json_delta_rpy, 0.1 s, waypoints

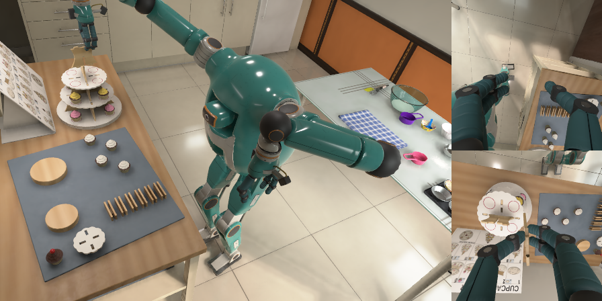R 447 -426 355, 0 6 -100, -5 100 5, 1, tips 0 -9 145, 12 9 146, -12 9 147. L 294 381 284, 0 1 -100, 100 1 0, 60, tips 0 39 145, 12 -38 147, -12 -38 146. Base. Camera 776 746 981, -50 -53 -69, -80 58 13

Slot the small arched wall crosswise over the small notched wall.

{"right": {"position": {"x": -1.5, "y": -9.9, "z": 1.8}, "rotation": {"roll": -0.3, "pitch": 0.1, "yaw": -2.3}, "thumb": {"thumb_x": 0.0, "thumb_y": 15.5, "thumb_z": -7.9}, "index": {"index_x": 0.0, "index_y": -11.4, "index_z": -5.1}, "middle": {"middle_x": 0.0, "middle_y": -12.9, "middle_z": -5.6}}, "left": {"position": {"x": -0.2, "y": -0.3, "z": 0.3}, "rotation": {"roll": 0.0, "pitch": 0.1, "yaw": 0.0}, "thumb": {"thumb_x": 0.0, "thumb_y": 0.6, "thumb_z": 0.0}, "index": {"index_x": 0.0, "index_y": 0.5, "index_z": -0.2}, "middle": {"middle_x": 0.0, "middle_y": -0.5, "middle_z": 0.5}}, "base": {"forward": -0.4, "left": 0.6, "turn_left": 0.0}}
